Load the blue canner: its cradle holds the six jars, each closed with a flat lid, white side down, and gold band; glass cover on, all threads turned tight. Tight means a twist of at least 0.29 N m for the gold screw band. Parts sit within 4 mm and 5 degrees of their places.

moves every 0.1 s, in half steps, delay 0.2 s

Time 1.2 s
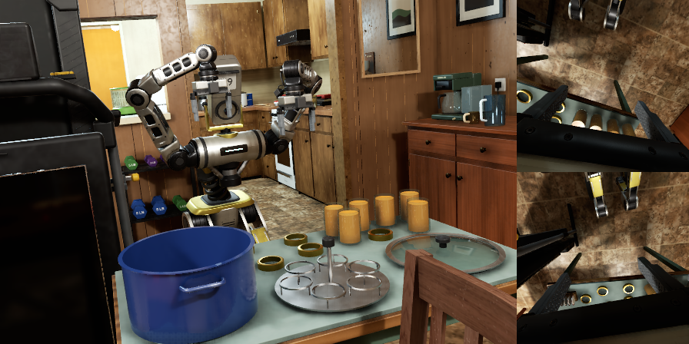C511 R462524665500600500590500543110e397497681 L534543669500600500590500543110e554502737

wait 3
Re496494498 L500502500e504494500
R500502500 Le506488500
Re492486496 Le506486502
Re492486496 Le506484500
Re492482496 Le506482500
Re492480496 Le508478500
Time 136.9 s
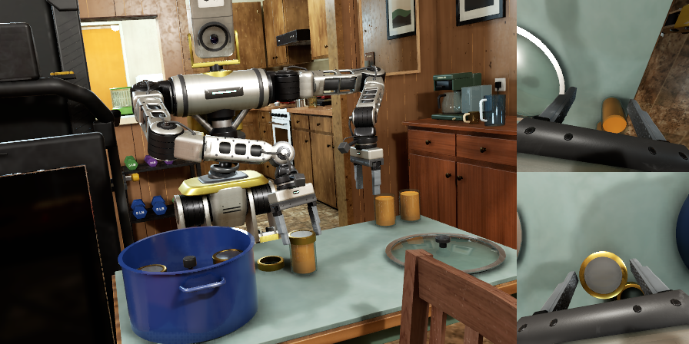C511 R522595536514597479414501449085e443527546 L579584599499600500460500592084e598504661

R500500502504500502469 L552514558500432498500e478494555
L537510539500452498500e485498536
R500500500 L523506523500472500500e491500518
L510504510500488500500
hold
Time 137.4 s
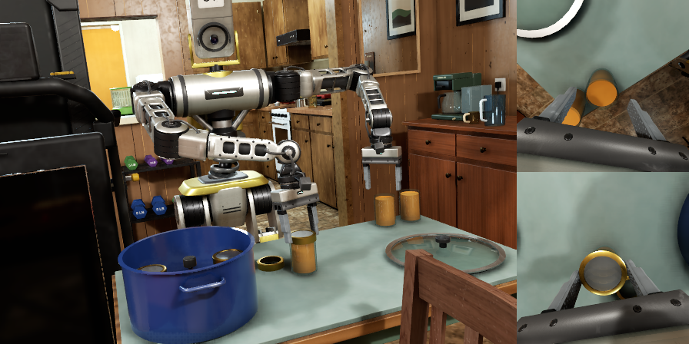C511 R521595537509599489414502449070e446527547 L593587614500600500413500550084e592501679

R500498498
R500494498
R498484498
R496470498
R480448493500504500500
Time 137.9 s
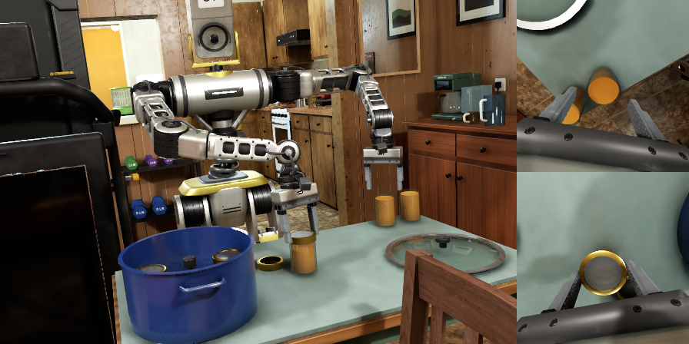C511 R521595536508599489414501449070e446527547 L594588615500600500412500547084e591501680

R464428487500510500500e463460475
R449412480500514500500e449452470
R439406476502518500500e441452472
R431406474502520500500e435454476
R427408472500520500500
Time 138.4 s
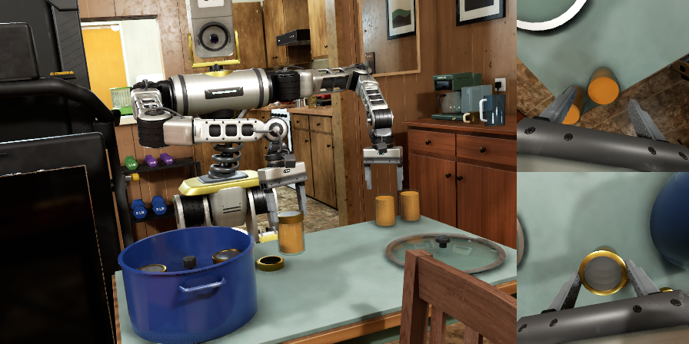C511 R513578533508599488410502456070e438519542 L594588615500600500412500547084e591501680

R421412472500520502500
R417418469500522502500
R411428467500524500500
R405436465500526500500
R399450463500528500500
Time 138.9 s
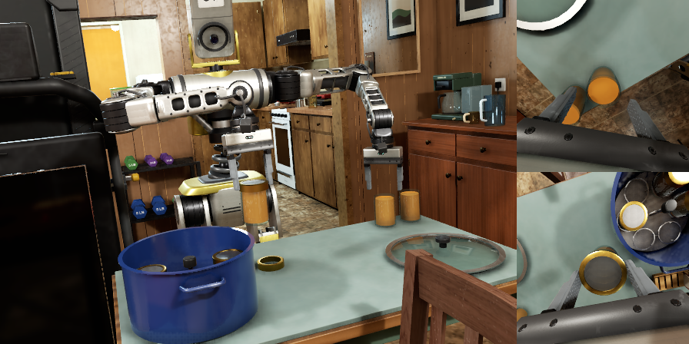C511 R492555526505599487404501473070e420508537 L594588615500600500412500547084e591501680

R399466461498528500500
R405496463498526500500e423492518
R419520470500522500500
R449532482500514500500
R478530493500506502500
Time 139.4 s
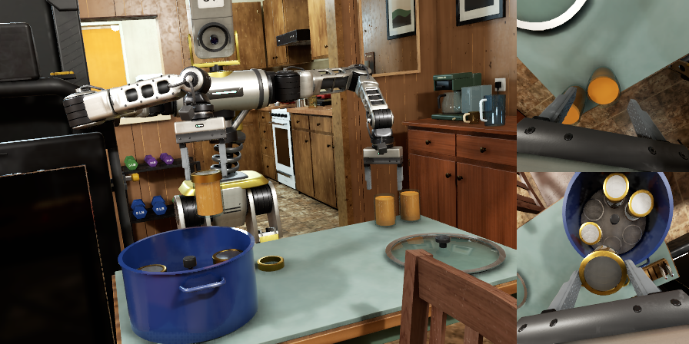C511 R466548516502599486400502498070e398503540 L594588615500600500412500547084e591501680

R496518498500502502500
hold
L500500500
hold
hold
hold
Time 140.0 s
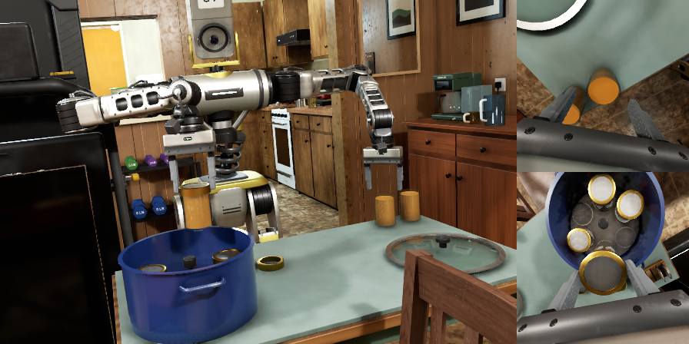C511 R462554515501599486400501502070e392506542 L594588615500600500412500547084e591502680

R502496502
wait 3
R500510500 L500510500
R500526500 L500522500502498500500
R498554500 L500536500502496500500
R498576500 L500544500
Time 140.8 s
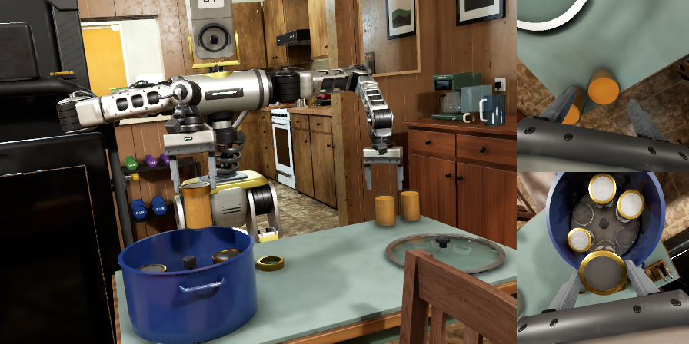C511 R462554515501599486400501502070e392506542 L594588615500600500412500547084e591502680

R498592502 L498536502500498500500
R500594502500500498500 L500522500
R500584502 L500510500
R500566500 L500504500500500500468
R500550500
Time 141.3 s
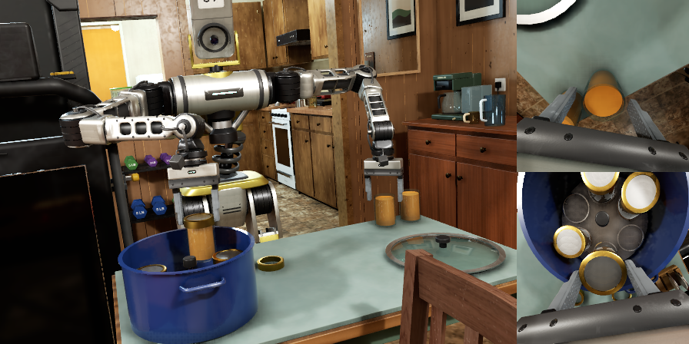C511 R462575515501599486400502502070e392516544 L594597615500600501411500545084e594503675

R500538500
R500528502
R500522502e504502500
L502498500
R500502500500500500510 L502494500
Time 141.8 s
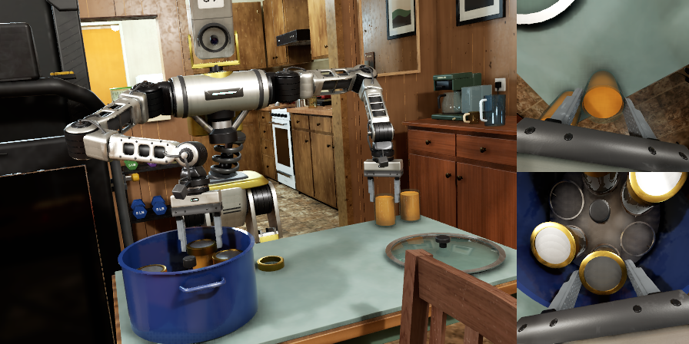C511 R462589515502599486400502502070e393522545 L593598615500600501411499545066e594503675

R500500500500500500507 L500486500
L496480498
L484480492498508500500
R498498500 L467482481500516500500
R500486500 L441488466500528500500
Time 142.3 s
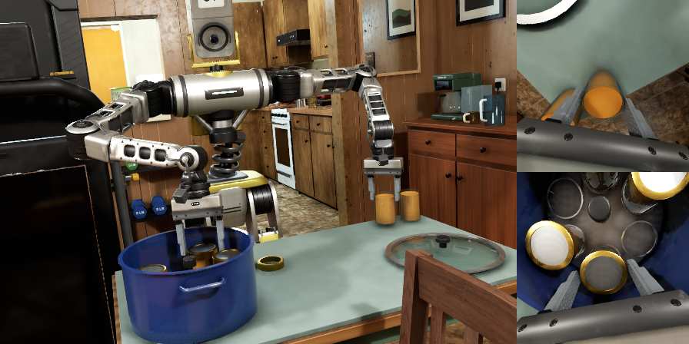C511 R462591515502599486400502502077e394522545 L593596615500600501411499545066e593502676

R500470500 L417492451500540500500
R500452500 L404494445500546500500
R496438502500504500500 L398494441500548502500
R482436513504514502500 L396494441500548502500e519518395
R463442527510526502500 L398494441498550500500
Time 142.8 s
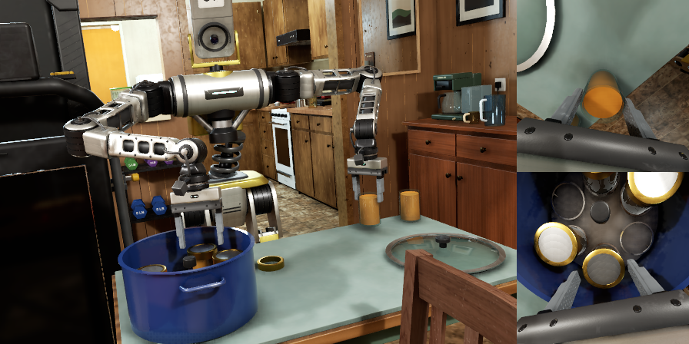C511 R462585515502599486400502502077e393519544 L577593605501600501427500569066e597504665

R441446544516544502500 L398494441498550500500
R420452560520558507500 L396496443500548502500
R406468569522568511500 L398496441500548500500
R400490573524574513500 L398496441500550500500e462516367
R398518575522574517500 L402496445500548502500e454508379
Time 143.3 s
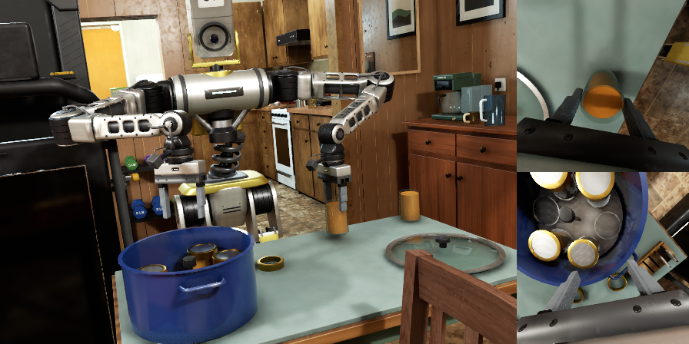C511 R450569524496600496405498532077e383513548 L549592590500600500465500594066e598510634

R402540573519572521500 L413494449500542502500
R412560569517566523500 L435496464500530500500
R422574560515558522500 L459496477498518500500
R437582548511546520500 L480496489498510500500
R451580537508534514500
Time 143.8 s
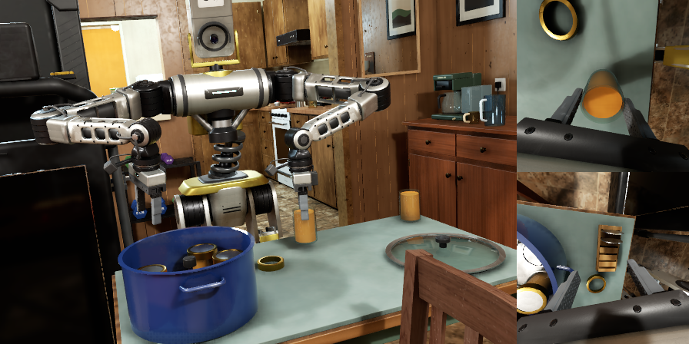C511 R425575543486597520446476581077e366513560 L525592576501600501503499600066e587513605

R471562521504518508500 L500498500
R488540510502508504500
R498520502
R500506500
L500498500
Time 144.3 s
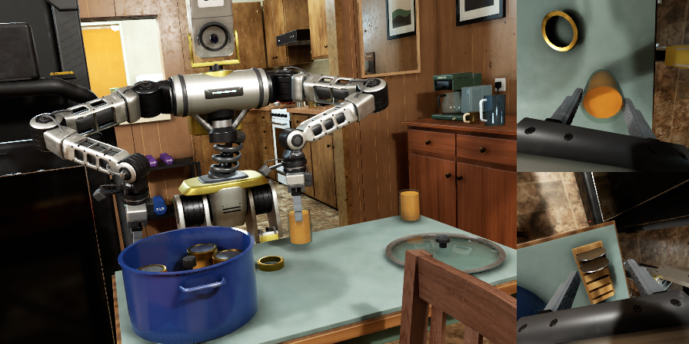C511 R414593551482594530473466590077e363517565 L523592575501600500508500600066e585514603

hold
L500500500
L500510500
L500520500502500500500
L500524500
L500520500
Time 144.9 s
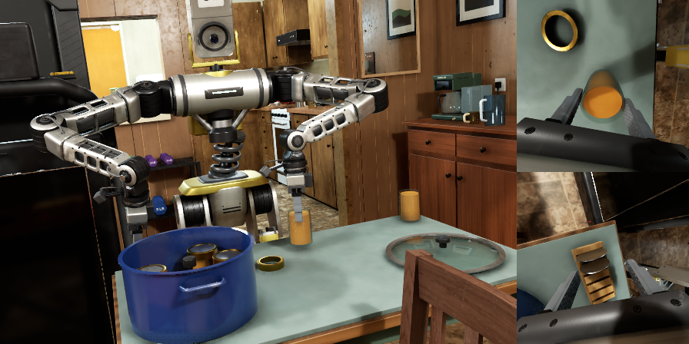C511 R414594551482594530473466590077e363517565 L523593575501600500508500600066e585514603

L500510500
L500504500500498500514
hold
L500502500500500500500
hold
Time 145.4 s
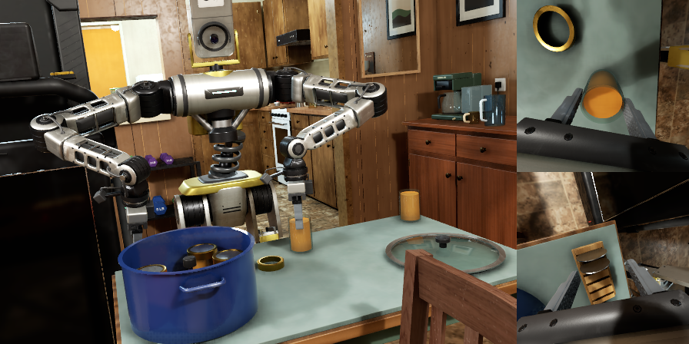C511 R414594551482594530473466590077e363517565 L523598575500600501507499600070e584517602

L500498500
L500484500
L500470500
L492466498500498500500
L478468493500494500500
L444476484500488500500
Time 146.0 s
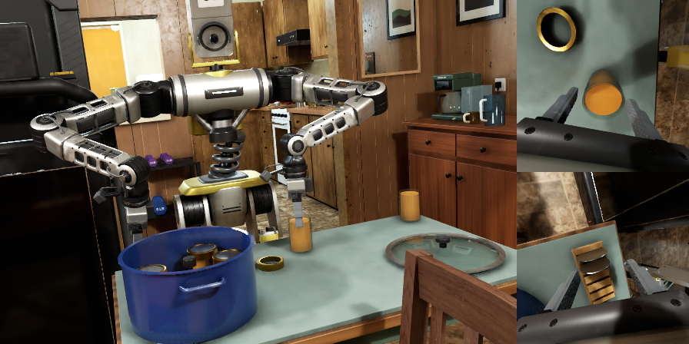C511 R414594551482594530473466590077e363517565 L523595575500600501507499600080e585515602

L415486475500480500500
L391500471500476500500e414522421
L379508466500472500511e400526423
L375520464500472500500e388534433
L375528464498472500500
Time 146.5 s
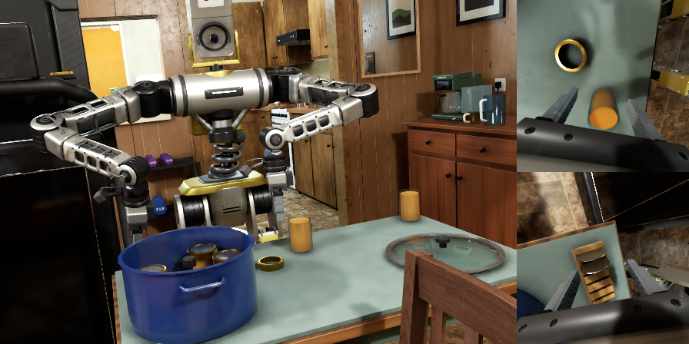C511 R414594551482594530473466590077e363517565 L506590570500600501494499600080e573517590

L377538466498472502500
L383544466498472502500
L393550469498476502500
L405550473498480500500
L431538480498484500500
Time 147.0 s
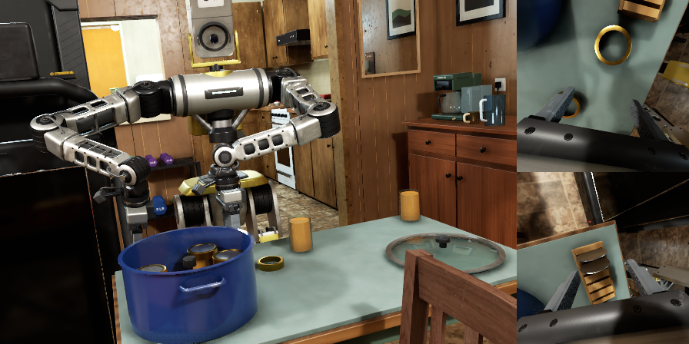C511 R414594551482594530473466590077e363517565 L473598561500600501468499595091e542527577

L458526487498490502500
L484514492
hold
L502500498500500500500
L502500500
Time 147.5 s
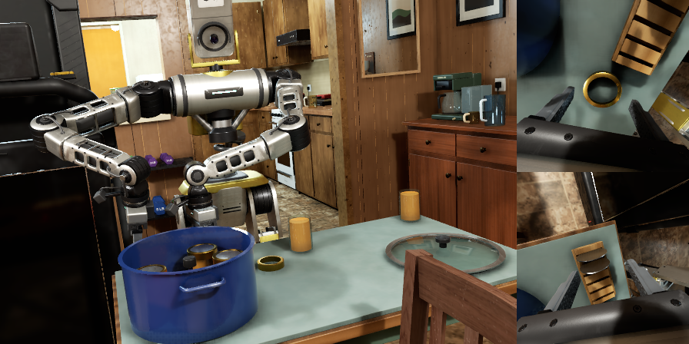C511 R414594551482594530473466590077e363517565 L457606557500600500457500590091e524533578

R500502500 L500502500
R500516500e504498494 L500510500
R500532500 L502520500
R500548498 L502532500
R500558500 L500538500
R500550500498500500500 L500534500
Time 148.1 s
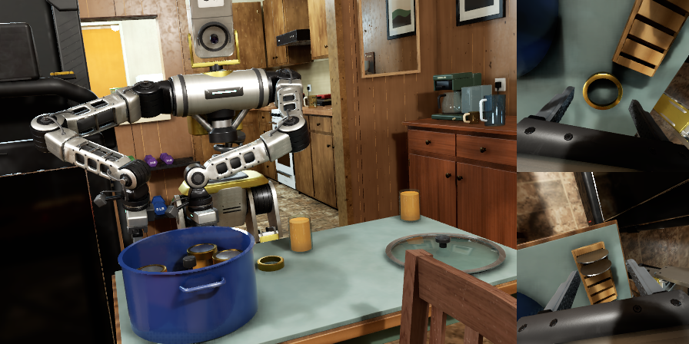C511 R414597551482594530473466590077e364517564 L457609557500600500456500590091e523534578

R500534500 L500522500
R500516500 L500510500
R500504500500500500482 L500502500500500500464
R500500500
hold
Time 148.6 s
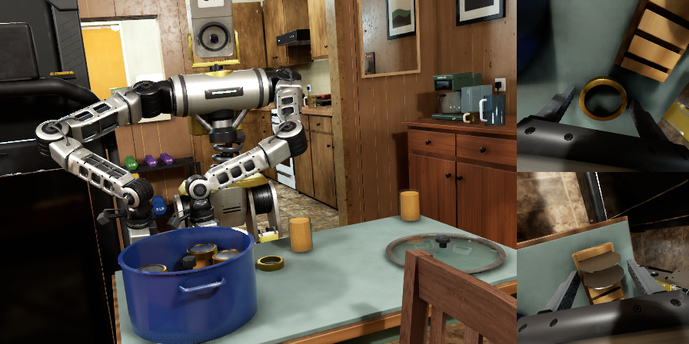C511 R414608551482594530473466590077e367522563 L457616557500600500456500590091e522537580

hold
hold
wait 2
R500496500 L500498500
R502492500 L500494500
R502482500 L500488500
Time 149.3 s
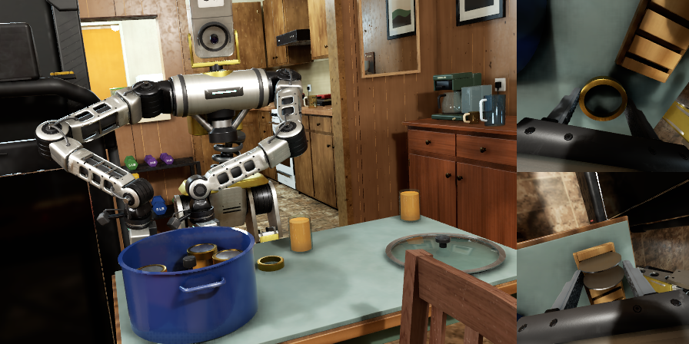C511 R414608551482594530473466590064e367522563 L457616557500600500456500590071e522537580

R504470500 L502482500
R508460502502504500500 L518472507500496500500
R516456504502510498500 L540462513500492500500
R542454511506530498500 L567448520500486500500
R571454520514550496500 L589436529500482498500
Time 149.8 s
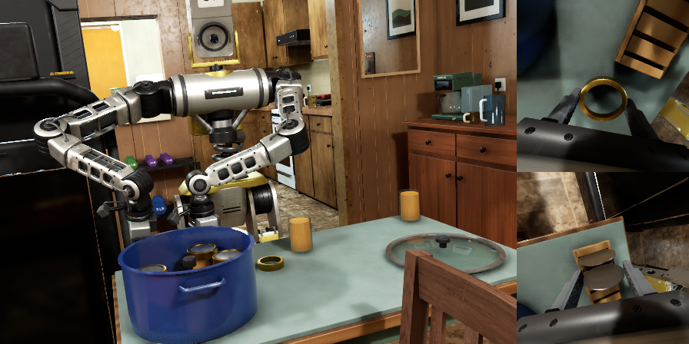C511 R415602551482594530474466590064e366520563 L459611557500600500456500590071e524535579

R601454525520568497500 L603430533502480498500
R619452530526582499500e531510473 L607430535502478500500
R629452534534586503500e539514469 L607428535502478500500
R631454534542586507500e539520473 L607428535502478498500
R631456532550584510500e545528475 L607428535502478498500
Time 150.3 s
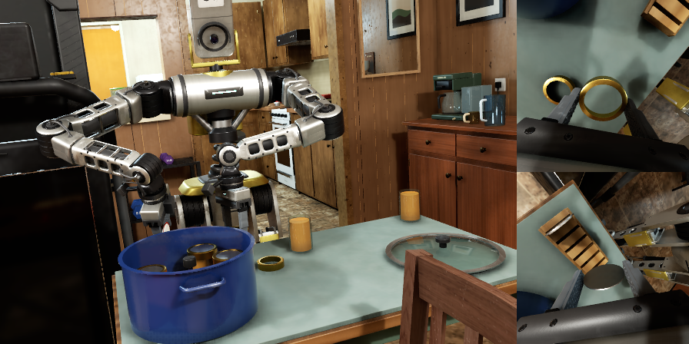C511 R435589556504589546518454587064e370520559 L482595564500600500442500581071e551527580

R633458532554582512500e545530479 L607430535502478500500
R633462532560578516500e551534482 L607430535502478500500
R633464530567572520500e557540484 L607430533500478498500
R633468530573566520500e562546488 L601432531500480498500
R633472530577560522500e564550494 L591440531502482498500
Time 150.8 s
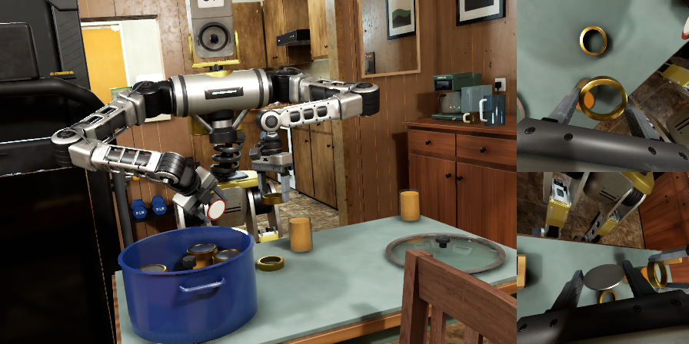C511 R470577565539564566570433524064e382527552 L510576574499600500427500568071e579514595

R633476528581554522500e572556502 L567456522502486500500
R633482526585548523500e578562510 L542472513502492500500
R621498524583538521500e581570524 L520488505
R605518519573526518500e581586548 L506496500500498500500
R576546514554518512500e568584560
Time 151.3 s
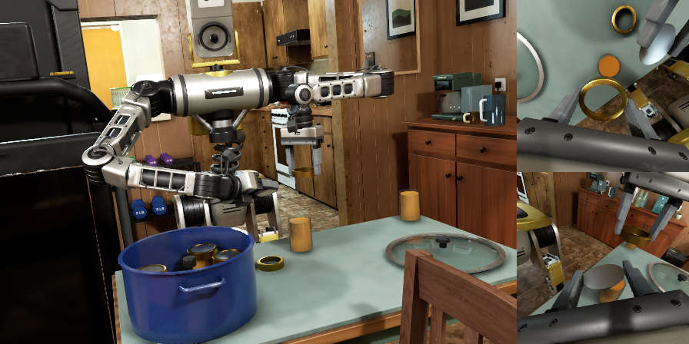C511 R506570572567524571573463443064e401541551 L530562580500600500418500557071e593505615

R548568509534512507500e554566560 L500500500
R522566505518506505500e537544547
R506548504e523524529
R500526502
hold
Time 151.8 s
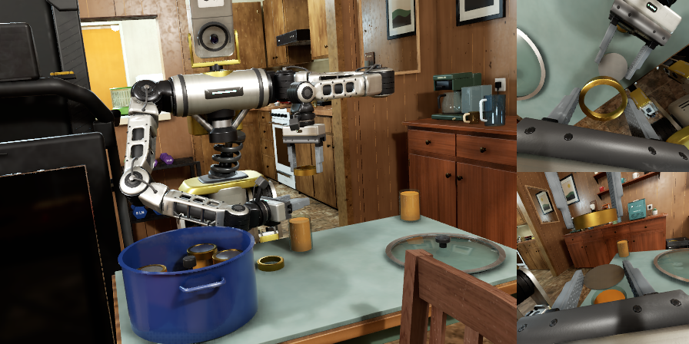C511 R524581575576500565565500424064e418559564 L531561580500600500417500556071e594505616

hold
hold
R500510500496500502500
R498518500492500504500 L500500500500498500500
R498522500 L500504498500490500500
R500522500496500502500 L498508498500478502500
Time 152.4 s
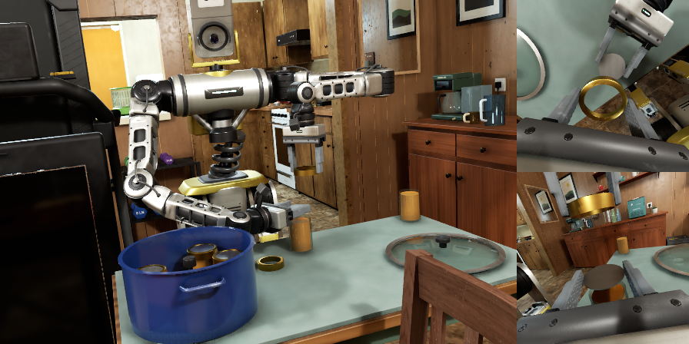C511 R524585576576501565565500424064e419560565 L531561580500600500417500556071e594505616

R500520500 L494514498500458504500
R500512500 L492522496502438506500
R500506500 L490528494502416510500
R500502500500500500510 L490534492504400512500
R500500500500500500503 L490536492506394512500
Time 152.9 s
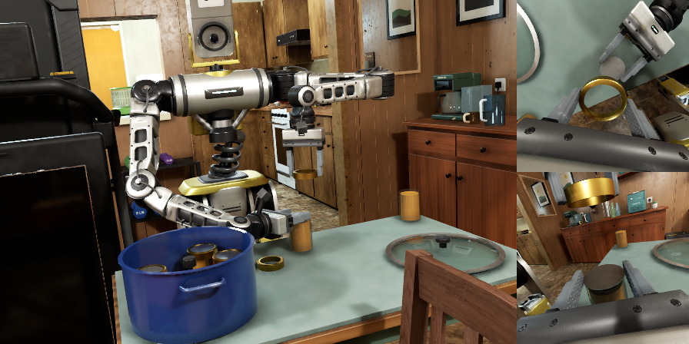C511 R524590576576504565565498424064e420560566 L530564580497600500404497529071e594507617

R500500500500500500510 L488536492510392512500e502518508
L488536492512390512500
L488536492514392512500
L488536492516392514500
R500502500 L488534492516396514500
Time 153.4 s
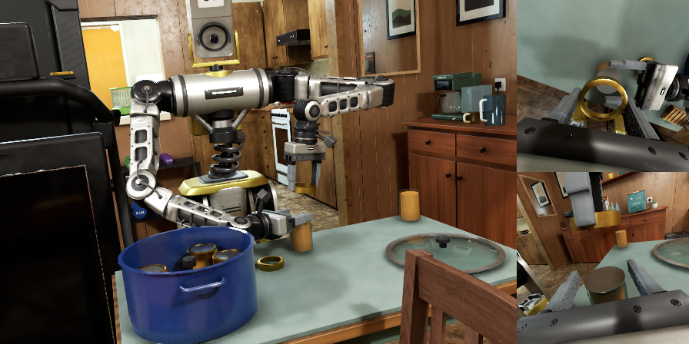C511 R524590576576504565565498424078e420561566 L527574577486599499422488438071e594513619

R500510500498500504500 L490530492516410512500
R502522502496500506500 L492524494514426510500
R502536502492500510500 L494516496512448506500e500506502
R504546504492500514500 L496510498508468504500
R504542502492500512500 L498504498504484502500
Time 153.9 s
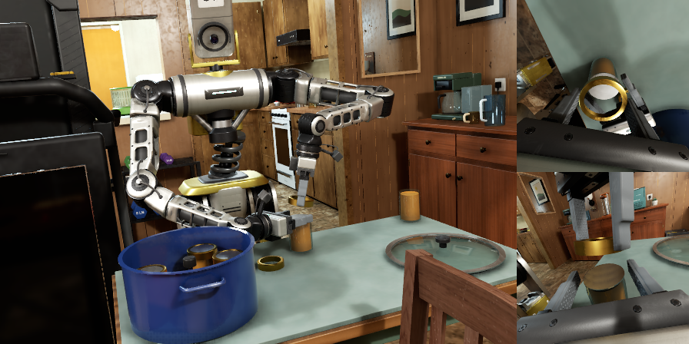C511 R524592576576507565565499424078e421561566 L524582575477597496498496400071e593521622

R502530502494500508500
R500516500
R500504500500500502482
hold
hold
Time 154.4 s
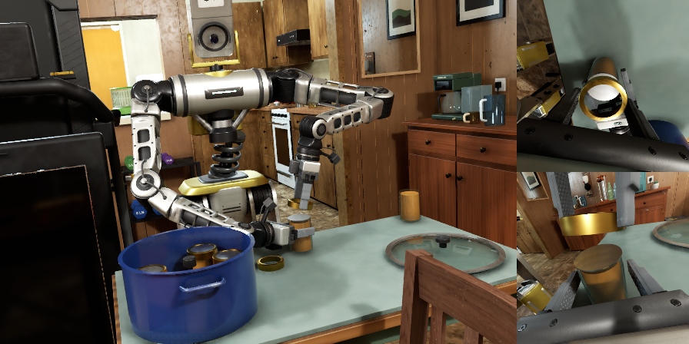C511 R524601576575517564565499424078e423560566 L524584575475597496514500401071e593521622

hold
hold
hold
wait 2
L500508500
L500516500
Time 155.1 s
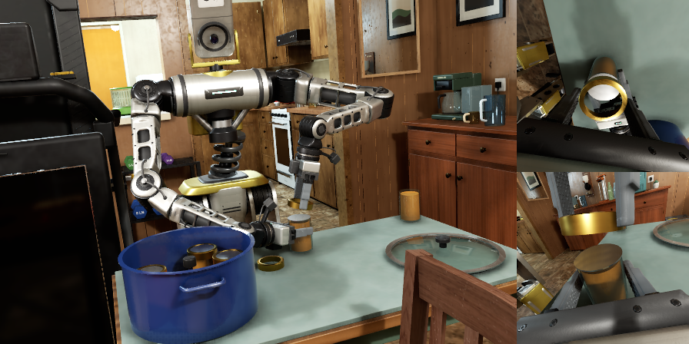C511 R524601576574517565566500424065e423560566 L524584575475597496513500401071e593521622

L500520502
L500518500
L500516500
L500516500
L500514500
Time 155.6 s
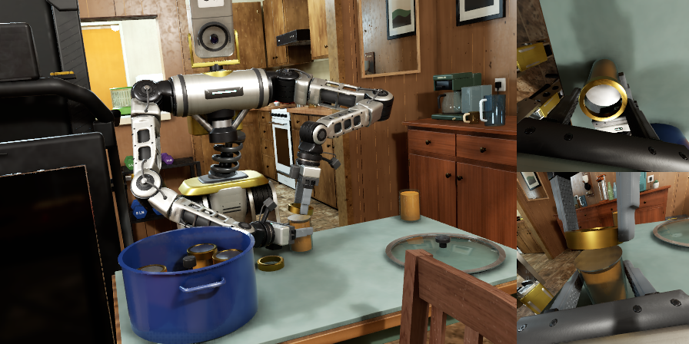C511 R524601576574517565566500425065e423560566 L524588575476597496513500401071e593522622

L500512500
L494508500500500498500
L490504498500500494500
L492504498503500482500
L496504498503500474500
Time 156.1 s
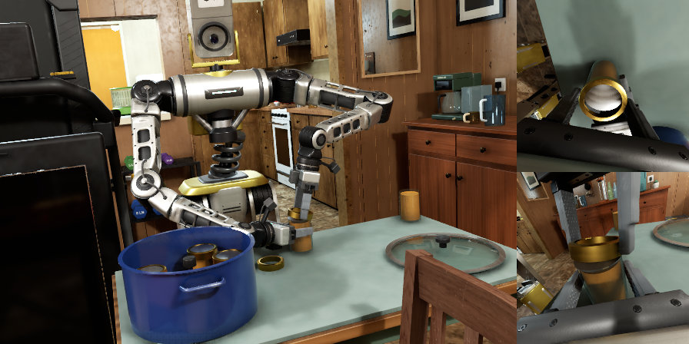C511 R524601576574517565566500424065e423560566 L523591575476597496513499401071e592524621

L498506500503500472500
L500506500503500476500
L502508500502500484500
L502508500502500492500
hold
